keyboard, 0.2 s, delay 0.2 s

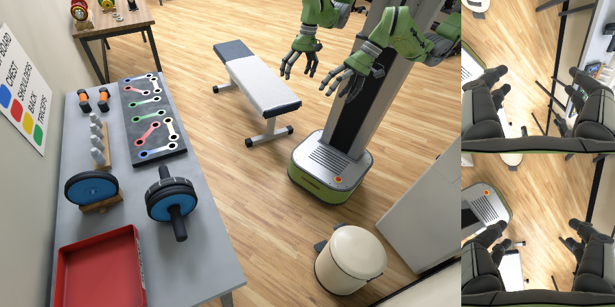R 252 549 895, -11 98 -19, -91 -18 -37, 100, tips 18 -58 146, 18 58 147, -18 58 147, -18 -58 147. L 354 529 729, -47 86 -18, -80 -51 -32, 99, tips 18 58 147, 18 -57 147, -18 -58 147, -18 58 147. Base. Camera 731, -2 75 66, 100 3 0

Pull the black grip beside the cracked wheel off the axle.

B 52 -8 0.0
